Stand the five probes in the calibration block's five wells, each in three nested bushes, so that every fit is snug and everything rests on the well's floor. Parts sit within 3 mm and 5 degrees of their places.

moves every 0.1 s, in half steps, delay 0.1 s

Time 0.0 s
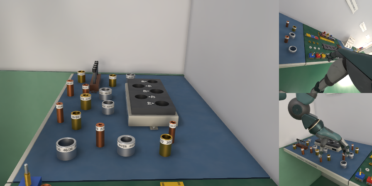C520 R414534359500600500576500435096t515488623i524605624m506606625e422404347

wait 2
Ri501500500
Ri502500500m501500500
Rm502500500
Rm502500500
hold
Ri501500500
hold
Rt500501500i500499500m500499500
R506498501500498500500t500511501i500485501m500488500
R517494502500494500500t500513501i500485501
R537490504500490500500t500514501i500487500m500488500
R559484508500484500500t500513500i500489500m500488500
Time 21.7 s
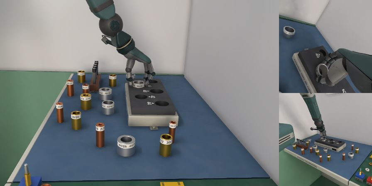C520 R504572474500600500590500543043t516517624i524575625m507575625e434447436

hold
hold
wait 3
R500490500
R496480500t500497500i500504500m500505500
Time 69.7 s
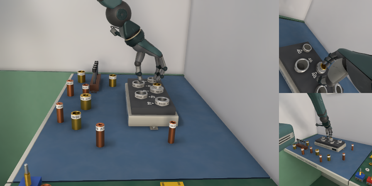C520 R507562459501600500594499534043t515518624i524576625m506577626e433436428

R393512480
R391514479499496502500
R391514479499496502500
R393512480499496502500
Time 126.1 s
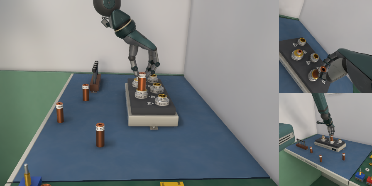C520 R506555446500600500596500527018t515531625i524564626m507564625e432430421

R499538497
R501544498
R500538500
R500526500t500506498i500496499m499497499
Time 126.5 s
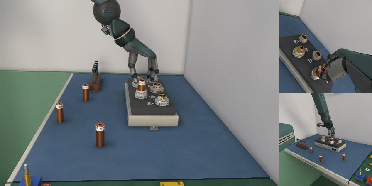C520 R506563446500600500596500527018t515531625i524564626m507564625e435436422

R498512499500500500500t500502500i500499500m500499500
Rt500499500i500501500m500501500
Rt500497500i500504500m501504500
R500500500t500495500i500505500m500506500
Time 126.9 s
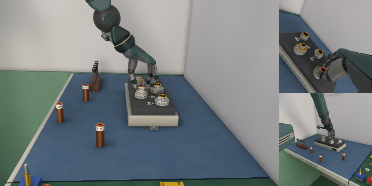C520 R506565446500600500596500527021t515529625i524565626m507565625e436437422

Rt500495500i500505500m500505500
Ri500501500m500501500
hold
Rm500499500
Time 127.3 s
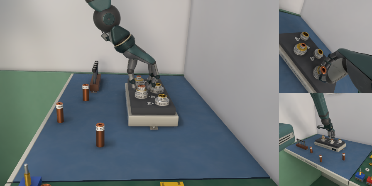C520 R506565446500600500596500527030t515524625i524569626m507569625e436437422

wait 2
R500488500
R495474497t500501500i500499500m500499500
R472464490
R446462478
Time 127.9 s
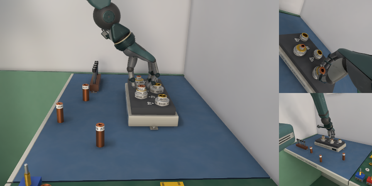C520 R505562445500600500596500527029t515524625i524569626m507569625e434433421

R421476470500502500500
R406496464
R397510459499504502500
R394516457
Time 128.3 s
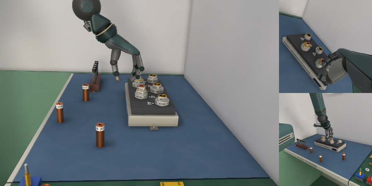C520 R488558439501600500597499526028t515525625i524568626m507568625e429424419

R391518458499504502500
R393516459500504500500
R395516458500504500500
R399516460499504502500
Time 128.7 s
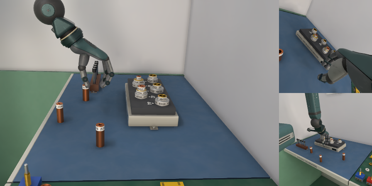C520 R466562430501600500597499523028t515525625i524568626m507568625e429422417

R410514466499504502500
R427512471499504502500
R450508478
R471504487500502500500
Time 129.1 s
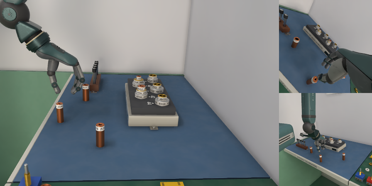C520 R449564423500600500598500520028t515525625i524568626m507568625e430424415

R485502494
hold
hold
hold
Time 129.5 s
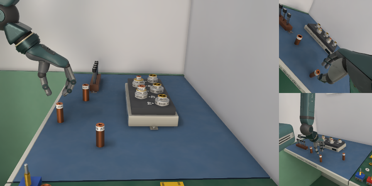C520 R446565422501600500598499520028t515525625i524568626m507568625e431425415

hold
R502510501
R504520502
R504532500
R504540500
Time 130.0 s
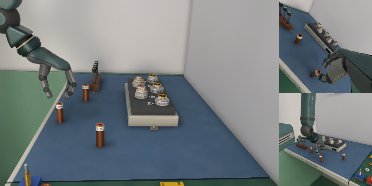C520 R447568422501600500598499520028t515525625i524568626m507568625e433429415

R502536501
R500524500
R500512500
hold
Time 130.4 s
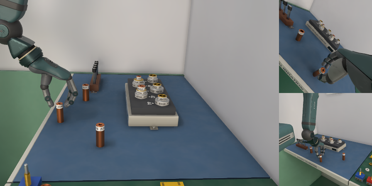C520 R447574422501600500598500520028t515525625i524568626m507568625e436435416

hold
Rt500506500i500494500m500495500
hold
Rt500506500i500494500m500495500
Rt500506500i500494500m500495500
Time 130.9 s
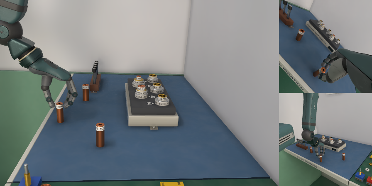C520 R447574422501600500598499520018t515530625i524563626m507564625e436435416

Rt500506500i500494500m500495500
Rt500501499i500498499m500495500
Rt500504499i499497499m500499500
Rt501509497i499496498m499498498
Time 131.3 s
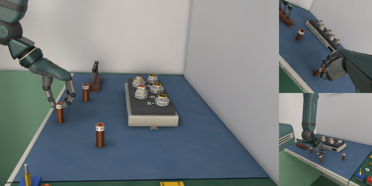C520 R447574422501600500598499520013t515531625i524560626m507560626e436435416

Rt501512497i499495499m499497498
hold
Ri499494498
hold
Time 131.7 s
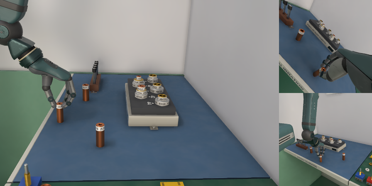C520 R447574422501600500598499520011t515533625i524560626m506560625e436435416

Rt501509497
R500498500
R504488500
R512476502
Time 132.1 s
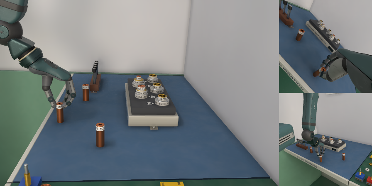C520 R447574422500600500598500520011t514533624i524559626m506560625e436434416

R536464505
R562458508
R587460512500502500500
R601464515
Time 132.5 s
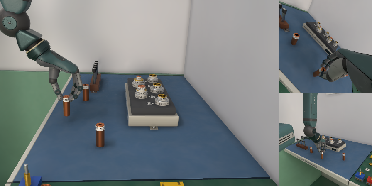C520 R456567423501600500598500520011t514533624i524559626m506560625e431425414

R610468515
R610468515500502500500
R611468516
R610468515
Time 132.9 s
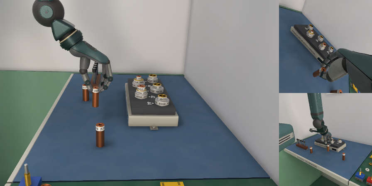C520 R478560427500600500598500518011t514533624i524559626m506560625e429422414

R610470515
R611470513
R610470515
R605472515
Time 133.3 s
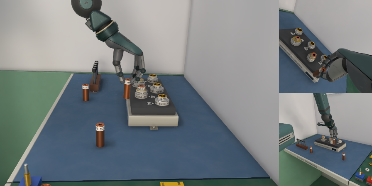C520 R502554430500600500598500518011t514533624i524559626m506560625e432425414

R593474513
R576478511
R551484507
R530490502
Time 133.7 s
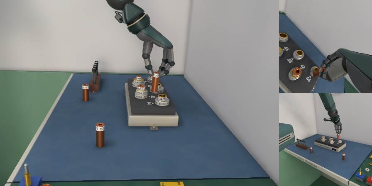C520 R520549433500600500598500518011t514533624i524559626m506560625e435431414

R513496500
R504498500
hold
hold
